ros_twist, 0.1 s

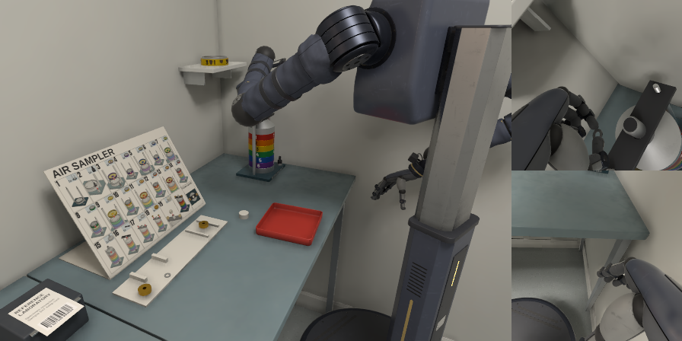R 150 -201 -13, -7 37 -93, 100 -3 -8, 96, tips 15 -12 123, 21 106 124, 4 106 125, -13 107 122, -28 104 102. L 633 52 279, -1 1 -100, -100 4 1, 4, tips 17 -33 106, 18 -59 108, 6 -44 67, -10 -42 60, -22 -41 54. Camera -404 827 572, 73 -56 -40, -61 -79 -1

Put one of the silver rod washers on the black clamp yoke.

right_twist: {linear: {x: 0.000, y: 0.000, z: 0.000}, angular: {x: 0.00, y: 0.00, z: 0.00}}
right_gripper: {position: 0.096}
right_thumb: {thumb_x: 0.000, thumb_y: 0.000, thumb_z: 0.000}
right_index: {index_x: 0.000, index_y: 0.000, index_z: 0.000}
right_middle: {middle_x: 0.000, middle_y: 0.000, middle_z: 0.000}
right_ring: {ring_x: 0.000, ring_y: 0.000, ring_z: 0.000}
right_little: {little_x: 0.000, little_y: 0.000, little_z: 0.000}
left_twist: {linear: {x: 0.057, y: -0.226, z: 0.021}, angular: {x: 0.00, y: 0.01, z: -0.66}}
left_gripper: {position: 0.001}
left_thumb: {thumb_x: 0.000, thumb_y: 0.000, thumb_z: 0.000}
left_index: {index_x: 0.000, index_y: 0.000, index_z: 0.000}
left_middle: {middle_x: 0.000, middle_y: 0.000, middle_z: 0.000}
left_ring: {ring_x: 0.000, ring_y: 0.000, ring_z: 0.000}
left_little: {little_x: 0.000, little_y: 0.000, little_z: 0.000}
